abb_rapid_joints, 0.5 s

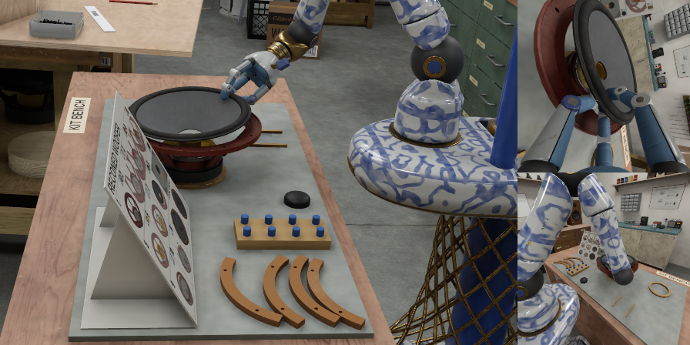R joints 24 29 -17 133 97 68 -101, 494 -75 160, 71 53 -45, 70 -53 48, 0, tips 0 -4 146, 9 6 146, -6 4 146. Torso joints 579. Base. Camera 660 1609 796, -13 -89 -43, -99 11 7
MoveAbsJ [23.6,29.4,-17.4,133.1,96.6,68.0,-100.8], vmax, fine, tool0;
g_MoveTo 0.0;
Set_thumb [0.0,-3.8,145.8];
Set_index [9.5,6.1,146.0];
Set_middle [-6.1,4.1,146.0];
Set_torso [579.2];
Set_base [0.0,0.0,0.0];

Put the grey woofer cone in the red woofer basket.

MoveAbsJ [24.0,31.5,-17.0,133.0,97.8,68.6,-102.9], vmax, fine, tool0;
g_MoveTo 20.9;
Set_thumb [0.0,15.3,133.7];
Set_index [-15.5,-9.8,126.0];
Set_middle [18.8,-10.3,125.5];
Set_base [-0.1,0.0,0.0];
